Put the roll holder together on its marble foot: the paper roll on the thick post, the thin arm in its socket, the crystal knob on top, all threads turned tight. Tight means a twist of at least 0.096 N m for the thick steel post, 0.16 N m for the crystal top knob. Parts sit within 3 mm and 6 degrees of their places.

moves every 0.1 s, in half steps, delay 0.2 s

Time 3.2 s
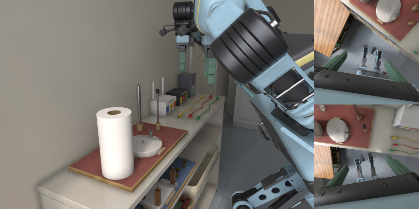C517 R527535489500600501512499599110e558503557 L539533424500600500512500599110e538504351

hold
R500494500e490510500 L500494500e494502502
R502482499e475520496 L500482500e484504509
R502468499e467520492 L500466500e481496512
R500454500e470508487 L503454500501500502500e485484514
R501444502501500502500e478492484 L503444500e489474516
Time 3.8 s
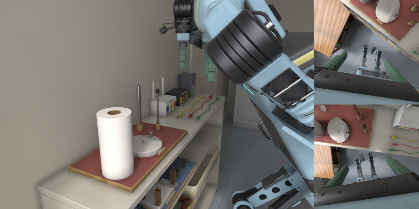C517 R527530489500600501512500599110e553505556 L539529424500600500512500599110e536504353

R503448500e492476489 L502448499e492470513
R500454500e504462495 L500454500e496468508
R500460500e506458498 L500460500e498468507
R500458500e506458498 L500458500e498468507
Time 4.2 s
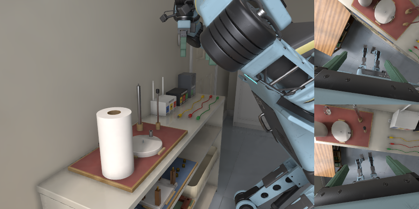C517 R527519489499600501512499599110e551501553 L539518424500600501512499599110e534498355

R500458500e508456497 L500458500e498468507
R497464500e507460500 L497464500e501468504
R497482500499500498500e507472502 L496480501499500498500e503474498
R496496501 L496496501
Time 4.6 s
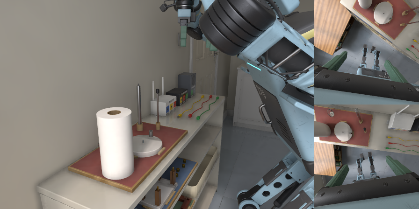C517 R527510489499600501512499599110e552491553 L539509424500600501512500599110e534491356

R498504501
hold
hold
hold
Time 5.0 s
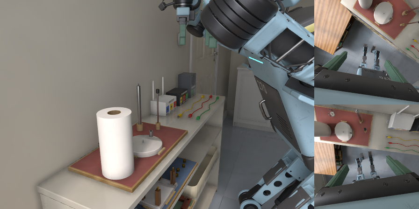C517 R527510489500600500512500599110e553490553 L538509424501600500512500599110e534490356

B501501499
B506506494
B515513487
B524520479
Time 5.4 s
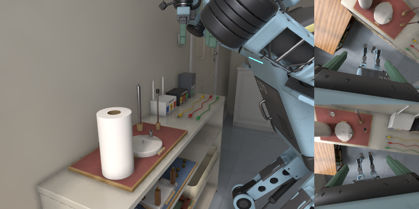C517 R527510490499600500512500599110e553490553 L538508424500600500513500599110e533490356

B531526474
B535530470
B536530470
B533528472
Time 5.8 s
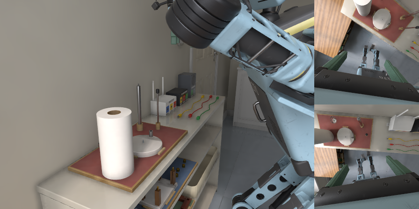C517 R516510488500600500520500598110e547490549 L522508422500600500520500598110e512490355

B528523476
B520517482
B511509490
R507498502500500500500
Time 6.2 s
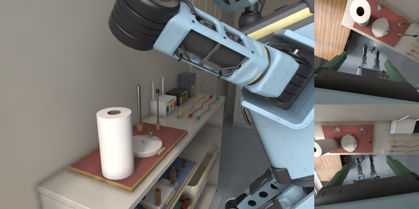C517 R504510487500600501527500596110e540490547 L505509421501600500527500596110e492490355

R507498502
hold
hold
hold
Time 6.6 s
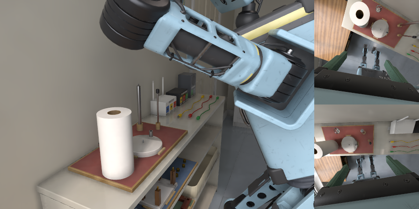C517 R505510488500600500527500596110e540490546 L506508421500600500528500596110e491490355

hold
hold
hold
R520506527e530492530 L490514530500494500460e502488513
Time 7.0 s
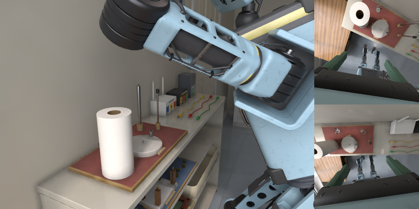C517 R504510488500600501527500596110e540490546 L505508421500600500528500596110e491490355

R540510557e563484558 L478528564500488500460e506470531
R554512579e590480570 L473534590500486500460e509458546
R560514583e600480567 L469538598500484500460e506466561
R562516583e600496563 L464542599500482500467e496488578
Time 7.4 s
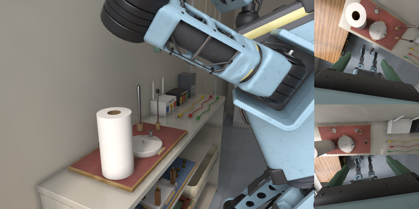C517 R511512498500600501527499596110e552487556 L501513433500600500521500598073e492484361

R561514582e592518559 L463542600503480500500e491502584
R560516583e582534553 L464544602503480500500
R561514584e584540549 L465542604500482500500
R562514586 L467542602500482500500
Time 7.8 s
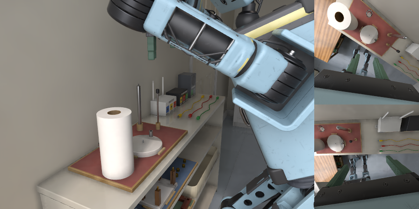C517 R525515516500600500527500596110e572490570 L493522454501600500507500600040e490483379

R561514584 L467542602503482500500
R560516583e592538526 L466544601503482500500
R557516580e599524516 L464546599500482500500
R550512567500500500500e588516507 L468552597500482500500
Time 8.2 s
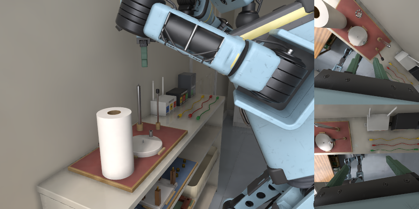C517 R538519535500600500527500596110e592500578 L485532476501600500493500600040e491488400

R537510552e568510501 L470558587501482502500
R519506528e536502498 L480560560503486500500
L488556531503492500500
L494534509
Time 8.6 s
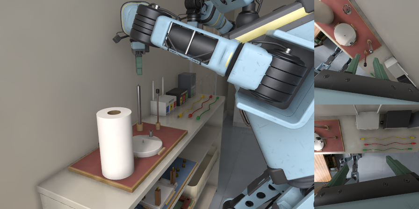C517 R546521547500600500527500596110e606502579 L480544493501600500481500598040e497496418

L498510501500498500500
L501500502
R501500502
hold
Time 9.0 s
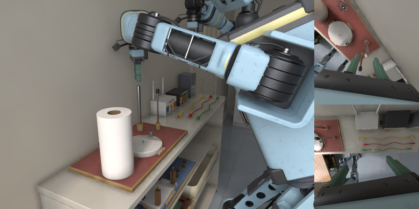C517 R546521546500600500527500596110e606502578 L479548494501600500479500598040e497499420

hold
L499518498501500502500
L499540498500500503500
L500554500
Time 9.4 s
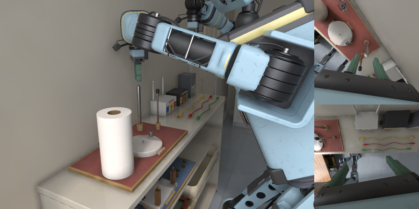C517 R546521547500600501527500596110e606502579 L479549494500600500479500598040e496500419

L500554500
L500552500e494520495
L500544500e496514498
L500524500
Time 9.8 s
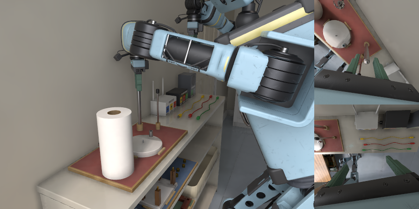C517 R546521547500600501527500596110e606502579 L479561494500600500479500598040e494505419

L500508500
hold
hold
L500500500500500500460
hold
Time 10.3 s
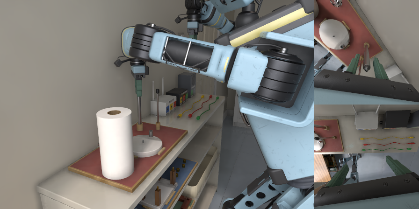C517 R546521547500600501527500596110e606502578 L479564494500600500480500598040e494506419

hold
hold
hold
hold
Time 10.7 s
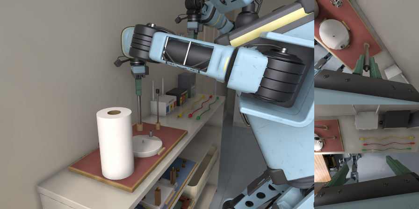C517 R546521547500600501527500596110e606502578 L479564494500600500479500598017e494506419

L500474500
L500448500500498500500
L501438492500492500500
L504444479500482500500
L506462451500470500500
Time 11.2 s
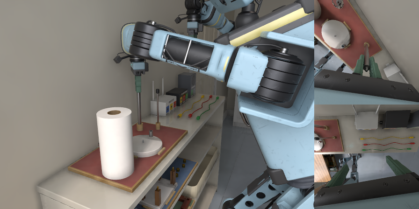C517 R546521547500600501527500596110e606502578 L479557494500600500478500598017e495502419

L508482421500460500500e468470414
L512498399499452498500e466472398
L514506392500448497500e471476392
L514510392499446498500
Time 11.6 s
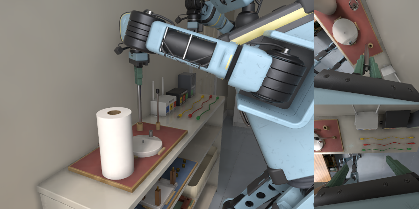C517 R546521547500600500527500596110e606502578 L480550482499600500455500589017e489496402

L514510395499448498500
L512508409499456498500
L509506428499466498500
L506504461500482500500
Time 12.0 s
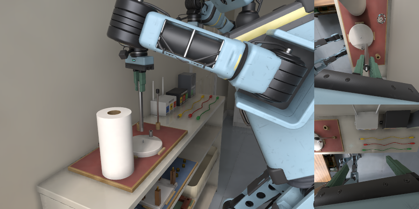C517 R546521547500600500527500596110e606502579 L484553459500600500425500566017e486493380

L502502489500494500500
L500500500
hold
hold
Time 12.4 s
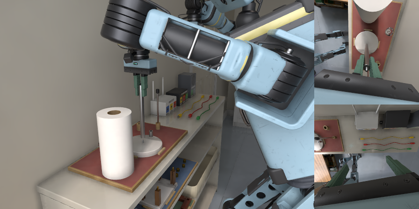C517 R546521546500600500527500596110e606502579 L484553452500600500417500556017e486493375

L500502500
L500506500
L500510500
L500510500
L500508500e502494503
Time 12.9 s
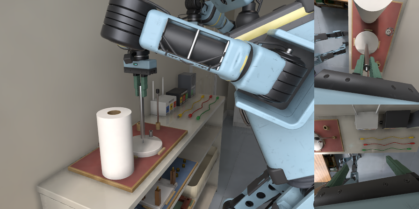C517 R546521547500600501527500596110e606502579 L485554452500600500417500556017e486493375

L500506500e502494503
L500506500e500502503
L500508500
L498508501
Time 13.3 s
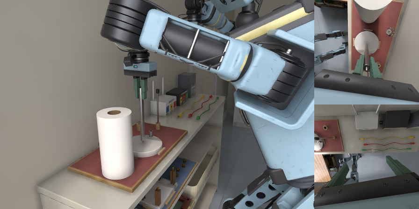C517 R546521547500600501527500596110e606502578 L485556452500600500417500556017e486493375

L500506503498500501500
L501506502
L500508500
L500498500
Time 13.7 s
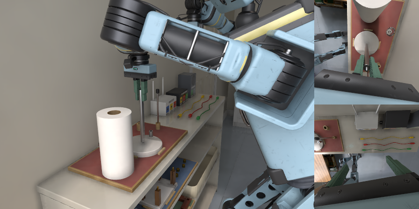C517 R546521546500600501527499596110e606502578 L485558452500600499417500556017e486494376

hold
hold
hold
hold
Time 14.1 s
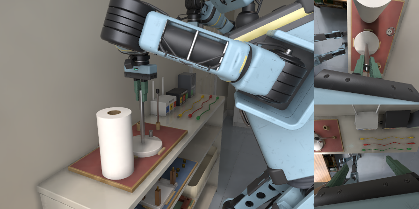C517 R546521546500600501527500596110e606502578 L485558452500600499417500556017e486494376

hold
L500498500500548500500
L501500502500594500500
L501500502500610500500e495516496
L501500502500612500500
L503500500500614500500
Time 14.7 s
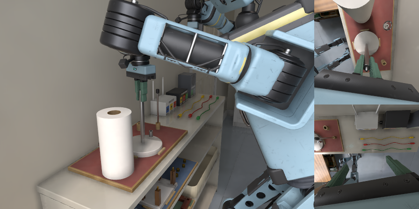C517 R546521546500600501527500596110e606502578 L485558452500600499450500587017e485497376

L503500500500614500500e495518496
L503500500502614499500
L503500500500614500500e496514498
L503500498502614499500
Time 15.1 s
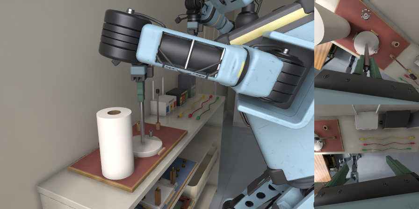C517 R546521547500600501527500596110e606502578 L485558452500600500532500595017e483501375

L503500498502614499500e496516495
L503500498500614500500
L502500499500612500500e497514500
L500500497502614499500
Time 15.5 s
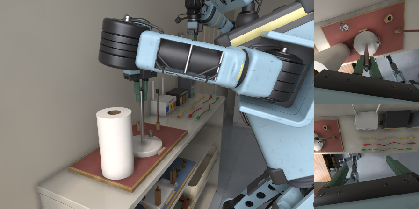C517 R546521547500600500527500596110e606502579 L485558452500600500592500539017e483505375

L500500497502614499500e497516500
L500500497500614500500
L500500497500614500500e498510501
L499500498500614500500
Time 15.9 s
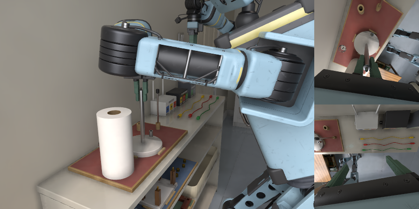C517 R546521547500600501527500596110e606502578 L485558452500600500590500456017e482508375

L499500498500612500500
L499500498500612500500e498510501
L499500498500614500500
L499500498500612500500e499508498
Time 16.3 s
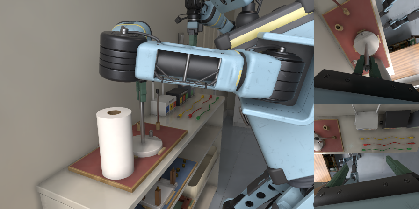C517 R546521547500600500527500596110e606502579 L485558452500600499526499403017e482510376

L497500500500612500500
L497500500500614500500e499508498
L497500500500614500500
L497500500500612500500
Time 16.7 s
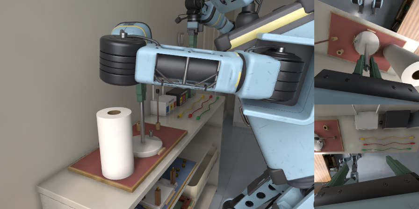C517 R546521547500600501527500596110e606502578 L485558452500600499445499417017e481512376

L498500501500606500500e500506503
L498500501500566500500
L498500501500524500500
hold
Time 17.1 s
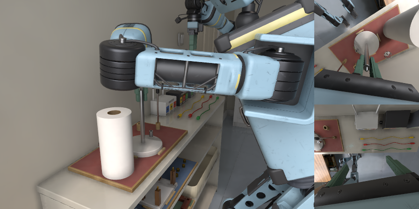C517 R546520546500600501527499596110e606502578 L485558452500600499402500480017e481514376

hold
L497500500500450500511
L497500500500402500500e500494497
L499500498500384500500
